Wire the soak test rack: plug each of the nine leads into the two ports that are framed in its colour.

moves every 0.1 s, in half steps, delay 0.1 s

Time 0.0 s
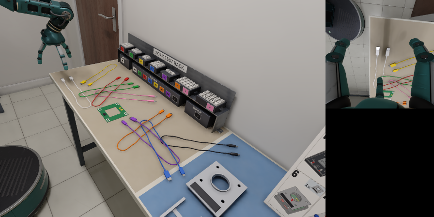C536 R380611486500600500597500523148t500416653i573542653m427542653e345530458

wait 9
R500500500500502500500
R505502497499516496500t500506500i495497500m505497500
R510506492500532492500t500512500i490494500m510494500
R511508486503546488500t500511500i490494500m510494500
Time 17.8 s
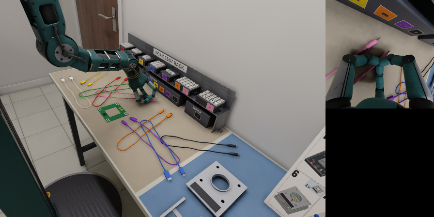C536 R497632448554584495535473410001t500491637i505503635m491505637e429555391

R500484500m508496494
hold
hold
R500500500i494497496
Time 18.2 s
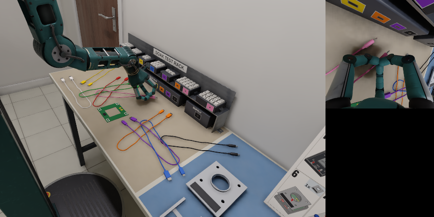C536 R497629448554584495535473410001t500491637i506503635m491505637e428555391

hold
R499498501
R490490516500498500500
R480480536500494500500
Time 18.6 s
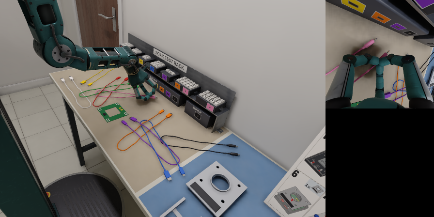C536 R497629448554584495535473410001t500491637i505503635m491505637e428555391

R466468556500490503500
R458458570500486503500
R455452576500484500500
R452448573500482500500
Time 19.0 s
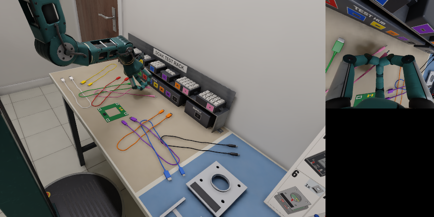C536 R489621461553585500543473414001t500491637i505503635m491505637e428555393

R452440565501480501500
R453434558501476501500
R452430553499472501500t500508495i493496495m509495493
R450430552499470501500i494496495
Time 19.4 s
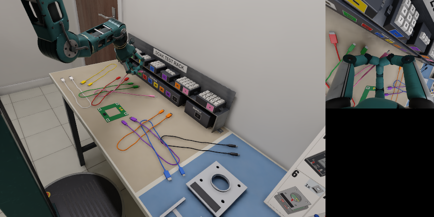C536 R479608475553585509556473422001t500491637i505503635m491505637e429554397

R447440558500464500500t500508494i493496494m510494492
R445456563500458500500t500509493i492495493m511494491
R441472571501452501500i491495493
R439486575501448501500
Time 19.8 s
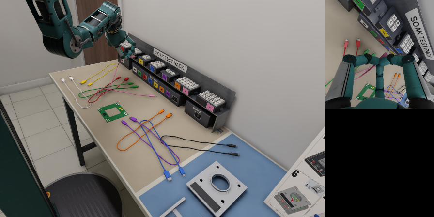C536 R467596488548585523576473441000t500491637i505503635m491505637e430553403

R439496578500446500500
R441500579500446500500
R445508580500446503500
R449516582500446503500
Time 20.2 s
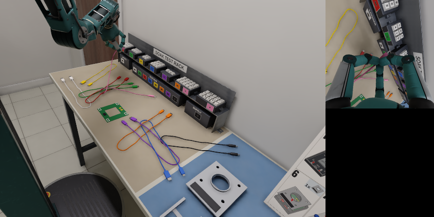C536 R453595506535584540593473476000t500491637i505503635m491505637e431550414

R456518574501450501500
R463516564503458500500
R473512549500468500500
R481508534500476500500
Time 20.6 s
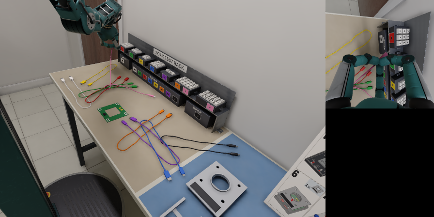C536 R444599522519584550596473509000t500491637i505503635m491505637e434543429

R489504520500486500500t500509494i492496494m510494492
Rt500507496i494497496m508495494
Rt500507495
hold
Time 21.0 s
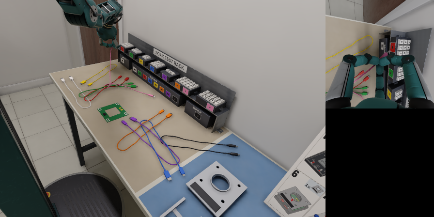C536 R442600525515585551595473517000t500491637i506503635m491505637e435539435

Rm508495493
R500506500e501506499
R500518500e501520499
R500534500e500534500
R500546500e500542500
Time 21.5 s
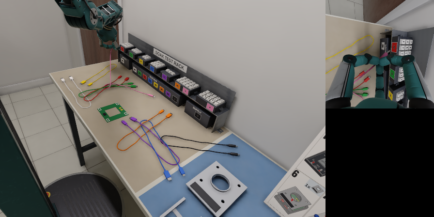C536 R442603525515585551595473517000t500491637i506503635m491505637e435541435

R500554500e501542501
R500548500e500542500
R500544500e500542500
R500540500e500542500
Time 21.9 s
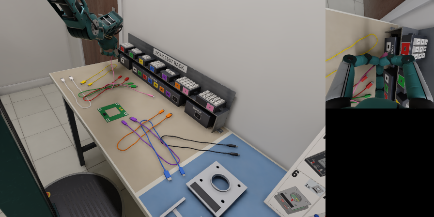C536 R442614525515584551595473517000t500491637i506503635m491505637e435550435

R500540500e500542500
R500540500e501542499
R500540500e501542499
R500540500e501542499
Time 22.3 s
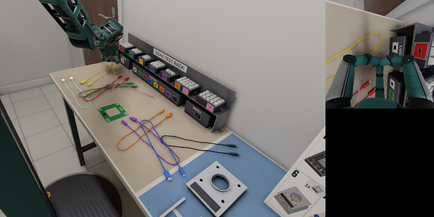C536 R442623525515584551595473517000t500491637i506503635m491505637e435559435

R500534500e500544497
R500522500e500536497
hold
hold
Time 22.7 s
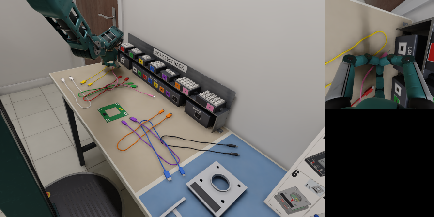C536 R442629526515585551595473517000t500491637i506503635m491505637e435568435

hold
hold
hold
R499514499
R499528499501498501500
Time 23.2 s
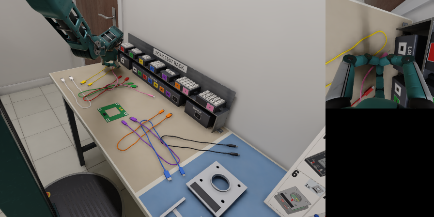C536 R442629525515585551595473517000t500491637i506503635m491505637e435568435

R499528499
R500518500
R500510500
hold
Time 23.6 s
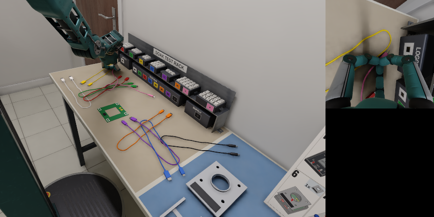C536 R441634525514584552595474517000t500491637i506503635m491505637e435568435

hold
hold
Rt500506495i495497496m507496494
Rt500501497i501500498m502499496
Rt500494499i507504501m496502499
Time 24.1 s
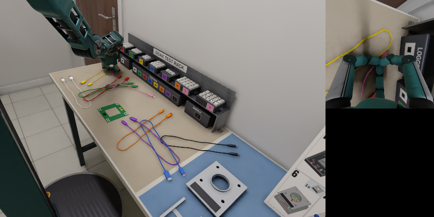C536 R441634525514584552595474517000t500491637i506503635m491505637e435568436

Rt500493500i509505502m494503500
Rt500493500
Rt500496500
hold
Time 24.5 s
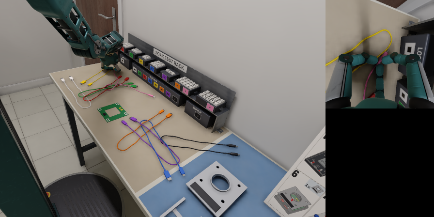C536 R441634525514584552595473517014t500485636i513508636m487508637e435568436

hold
R500498500t500499501
R500494500
R500488500
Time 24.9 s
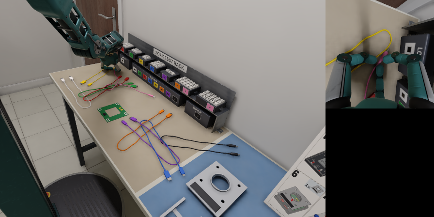C536 R441634525514584552595474518017t500483636i515508637m486508637e435568436

R500480500t500501500
R499476499
R500480500
R500488500
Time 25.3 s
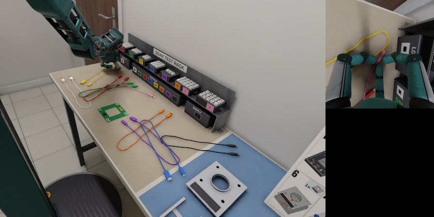C536 R441630525514584552595473517017t500483637i515508637m485508637e435568435

hold
hold
hold
R505492491500486500500
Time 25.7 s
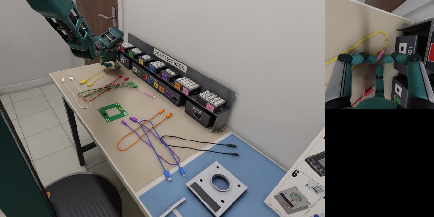C536 R441629525514584552595474517017t500483636i515508637m485508637e435568435

R514484483500470500500
R518480478500460500500
R518478478500458500500
R515482481500466500500
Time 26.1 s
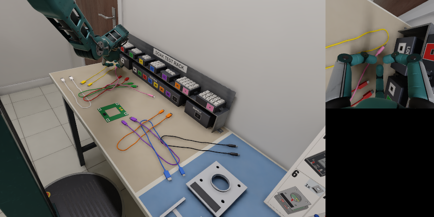C536 R444625522502584554588473538017t500483636i515508637m485508637e438568434

R511488486500476500500
R504494493500486500500
hold
hold
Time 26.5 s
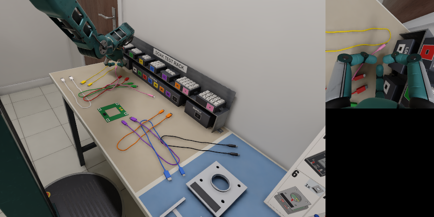C536 R445623519493584554581473552017t500483636i515508637m485508637e441567435

R502508507501502493500
R505514515503504486500
R508522521505506480500
R508526527507506476500
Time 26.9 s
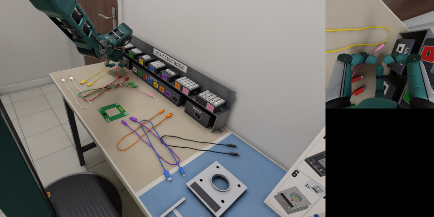C536 R446625521500583555580467550017t500483636i515508637m485508637e440567436

R508528527507506476500
R506522523505504480500
R506520511503502489500
R500518503
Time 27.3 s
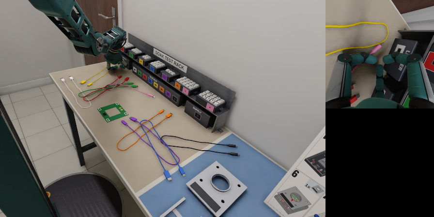C536 R448631527515580558575453546017t500484636i515508637m485508637e437566438

R490512502
R480504503500500503500
R476504505499502510500
R476508505495502520500t500498501
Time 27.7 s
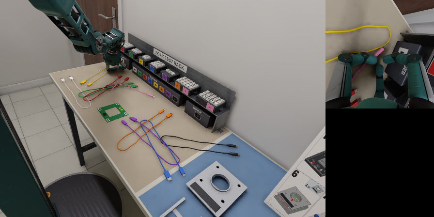C536 R446633527514580558576453545016t500485636i515508637m485508637e436565439

R489512503492500528500
R501514501491500530500
R506510500495500520500
hold
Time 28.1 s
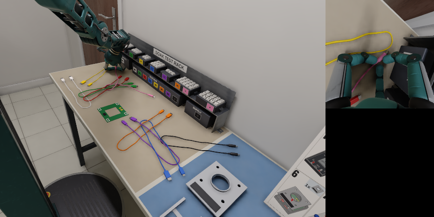C536 R443635528499584554584471547017t500484636i515508637m486508637e440558445

R499504499499500501500t500498501
R499504499
Rt500499501
Rt500503500i497498499m502499500
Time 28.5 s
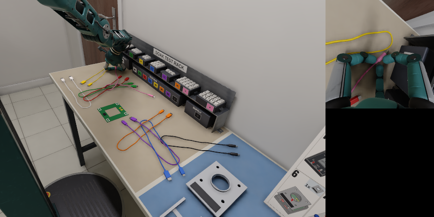C536 R443635528497585553584473547017t500482637i515508637m486508636e442556447

Rt500505500i495497500m504498500
R499506499t500505500
R499506499t500505500i496497500m504498500
Rt500505500i495497500m504498500
